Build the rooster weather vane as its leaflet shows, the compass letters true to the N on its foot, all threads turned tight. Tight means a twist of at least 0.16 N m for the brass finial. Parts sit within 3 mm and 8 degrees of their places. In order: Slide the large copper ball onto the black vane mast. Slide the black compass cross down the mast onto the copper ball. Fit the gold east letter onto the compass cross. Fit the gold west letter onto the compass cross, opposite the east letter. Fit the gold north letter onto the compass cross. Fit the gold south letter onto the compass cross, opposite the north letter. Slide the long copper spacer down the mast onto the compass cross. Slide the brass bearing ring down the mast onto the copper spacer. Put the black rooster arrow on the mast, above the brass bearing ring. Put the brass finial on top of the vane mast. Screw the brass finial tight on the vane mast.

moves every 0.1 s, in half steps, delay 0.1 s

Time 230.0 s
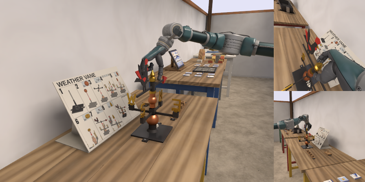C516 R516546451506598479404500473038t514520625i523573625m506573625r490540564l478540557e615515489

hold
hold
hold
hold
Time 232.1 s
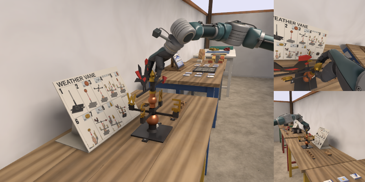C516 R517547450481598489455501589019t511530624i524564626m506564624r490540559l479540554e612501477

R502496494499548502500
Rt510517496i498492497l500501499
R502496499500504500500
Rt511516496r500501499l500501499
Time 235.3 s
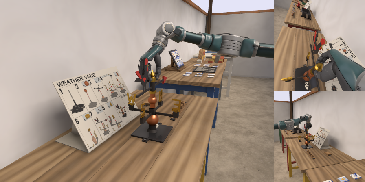C516 R517546451510598480412499452021t515528624i524564625m506565626r490540565l479540559e611516483

R504498499500504500500t502524491i498488496m499486494r500500497
R502498499500514500500t501519494i498490497m499488495r500500497l501500498e509494511
R502500499500526500500t501520494l501500498
R502500499500536500500t503523492i498489496m500486494r500500497l500500498
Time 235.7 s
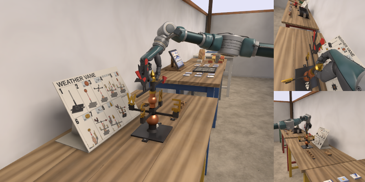C516 R517546451509597479409499458019t514529624i524563625m506565626r490540562l479540556e612515485

R502502501499542502500t505526490i498487495m500484493l500500498
R502502501499544502500t507528489m499483492r500501497l500500498
R501502502502546501500l500501498
R501502502502546501500r500501498l500501498e507472504
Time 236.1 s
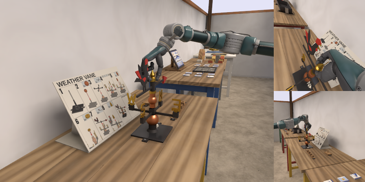C516 R517546450502597477401499487018t512530623i524561625m507566626r490540559l479540553e616513491

R501502502500546500500r500501498
R501500502500546500500
R501500502500546500500t511527490r499501499l500501499
R501500502500546500500
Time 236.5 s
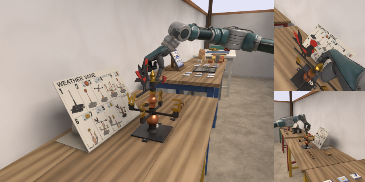C516 R517546450496597478402500519018t509531623i524561625m505565625r490541557l478541552e618508492

R501500502500544500500
R501500502502538501500t514528489i497487495r500502499
R501500502502530501500
hold
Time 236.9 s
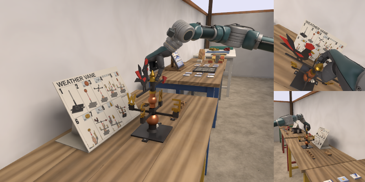C516 R516546450490597480411500545018t508530623i525561625m506565625r490543556l478542551e617504489

R501500502500508500500t516528489
hold
Rt517528489
R501500502502502501500t512519494i497491497m500489496
R501500502502500501500t503505499i499498499m500497499
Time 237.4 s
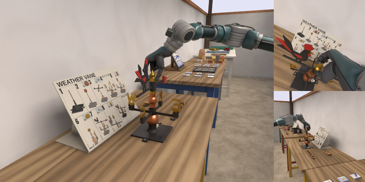C516 R517546450489597480413501549017t509530623i525561625m505565625r490543556l478542551e617504488

R501500502500494500500t499499500i500500499m500501500
R499502498500478500500t498499500i500500499m500504501e502506507
R499502496501458498500t498499500i500501500m500505501
R501500496501436498500t499499499m500504500
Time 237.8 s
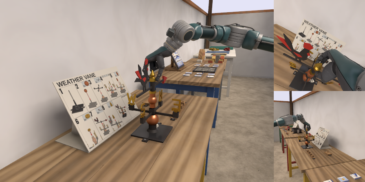C516 R516546451491597480409500542021t509528624i525564625m505565625r490543556l478542551e617504489

R501498498500422500500t501494500i500507500m500507500r500499502l500499501
R501496498500416500500t504493500i499508500m501506500r500496504l501497503
R499496498500418500500t505494501m501504500r500499505l501498505
R500498494501428502500t505497501r500497505
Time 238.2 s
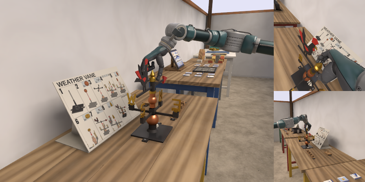C516 R517546451502597478400500490032t510523623i525570625m505572625r490542557l478540552e617512491

R501498496501448502500r500500506l500500502
R502498499502472501500i499500500l500501503
hold
Rr500500502
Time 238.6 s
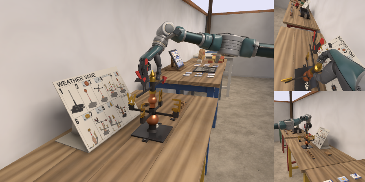C516 R516546451509598480412499453038t514520624i524573625m506573625r490540564l478539556e612515484

Rl500500501
R503498497
Rt500501500m500499500l501499501
Rt500507500i500494500m500493500l501499501
Rt500512500i500489500m500488500
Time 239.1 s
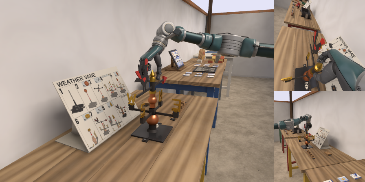C516 R516546451509598480412499453037t515521624i524573625m506573625r490540566l479539559e611515483

Rt500512500i500489500m500488500
Rt501502499i500499500m500499499
Rt501510497i499498499m500496497r500500498l500500499
Rt503522492i498492497m500490495r500500497l500500497
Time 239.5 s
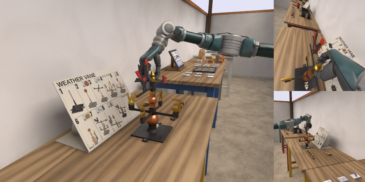C516 R516546451509598480412499453023t515527625i524565625m506565626r490540566l479539559e611515483

Rt503530489i498487496m499486494
Rt502523492i499490497m500489496r500500497l501501497
R503498497500508500500t502520493r500500497l501501498
R505498497500518500500l501501498e510492517
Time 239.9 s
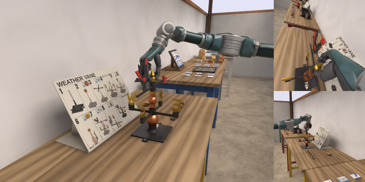C516 R516546451509598480412499453019t515530624i523564625m506564625r490540563l479540556e612515484

R505498497500528500500r500500497l500500498
R505498497500536500500m499489496l500500498
R505498497500540500500t504522493i498490497m499487495r500501497l500500498
R502500499500542500500t506524491i498489496m499485494l500501498
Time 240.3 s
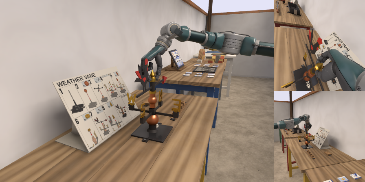C516 R517546451505598479403500474019t511531623i524564625m507566625r490540560l479540553e615513489

R502500499499542502500t509527490i498487496m499483493r500501498
R502500501499542502500r500501498
R502500501500542500500t513527490m498482492l500501499e506476500
R503500503500542500500t515527490r499501499
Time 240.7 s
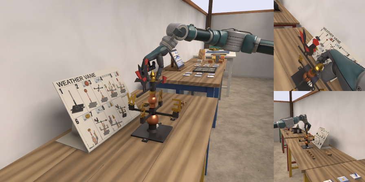C516 R517546450499597478400499503017t506531623i525562625m507566626r490541557l479541552e618510492

R503500503500542500500t517527490r499501499
R503500497500542500500i496486495m500486494
R502500492500538500500
R501498490500530500500t514526489i496483493m500492496r500501500
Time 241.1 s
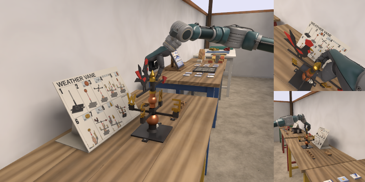C516 R517546452493598479406500533014t510533623i524565626m505559624r490542556l478542551e618505491

R501498490500518500500
R501498490500508500500
Rt516525490i497482493
hold
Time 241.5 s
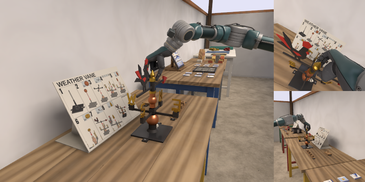C516 R517546452491598480410501544013t509534622i524565625m505559624r490543556l478542551e618504490

Rt513522492i497483494m500494497
R497498489t507510498i498492498m500497499
R497498487499496502500t500499500i500501500m500501500
R497498487499484502500e499502502
R499498487498470499500t501499500i500502500m500502500
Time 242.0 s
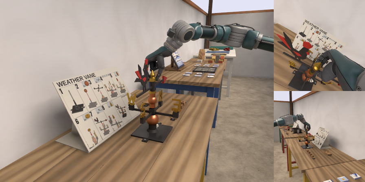C516 R517546451491598480409500542015t507532622i524566625m505560624r490543556l478542551e618504489

R501500490499450498500t502499500i500503500m500502500
R501500490500430500500t503497500i500504500m500503500
R499498489500420500500t506490501i500508500m501511500r500499502l501498502
R500496492498418499500t507488501i500506500m501512500r500498506l501497503
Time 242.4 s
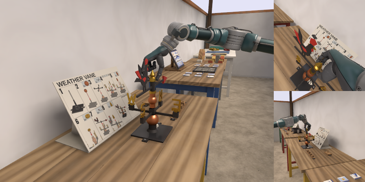C516 R517546451499598478400500503023t508529623i524570625m505565625r490543556l478542551e618508492

R502496494498426499500t506491501i500503500m502511500r500499504l500498505
R502498499499442502500t503497501i500499500m501504501r500499503
R502498499499464502500m501499501r500500502l500500502
R502500499500484500500l501500502
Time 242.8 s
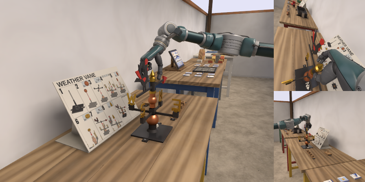C516 R517546450509597479410499456040t515519624i524574625m506576625r490541561l478539556e613515486

Rt500501500m500498500r500500502
R503498497r500500502
Ri500499500m500499500r500499503l500500503
Rt500506500i500493500m500493500
Rt500511500i500488500m500488500
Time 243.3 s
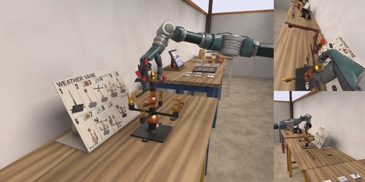C516 R517546451510597480412499453037t515520624i524573625m506573625r490540565l479539559e612515484

Rt500511500i500488500m500488500r500500501
Rt500509500i499494500m500500499
Rt500500499i499498499m500497498
Rt501513496i498493497m499492496r500500498l501500498
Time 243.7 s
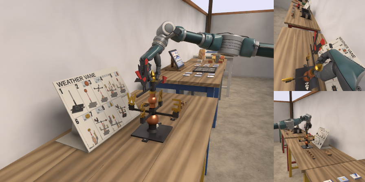C516 R517546451510597480412499453022t515528625i524564626m507567626r490540566l478539560e612515484

Rt502523491i498487495m499485494r500500497
Rt503527490i498485495m499483494l501500497
R504498499502508501500t503528489i498485495r500500497l501500497
R504500499502520501500r500500497e510490517
R504500499502530501500l500500498
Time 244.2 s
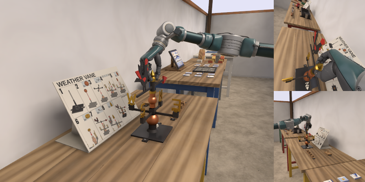C516 R517546451509598480411499455019t515530624i525562625m506566625r490540563l479539557e612515485

R504500499500536500500m499484493r500500497l500500498
R502500501500540500500
R502502501500542500500t507527489m499483492r500501497l500501498
R502502501500542500500
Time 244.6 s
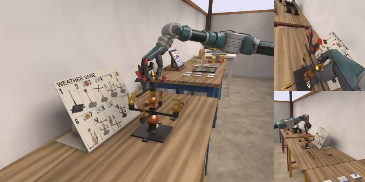C516 R517546450504598479403499478018t511531623i525561625m505566626r490540560l479539554e616512490

R501502502500542500500t511527489m500482492r500501498l500501498
R501502504502544501500
R500502506502544501500e504474495
R502500507500544500500i497490496m500480492r499501499l500501499
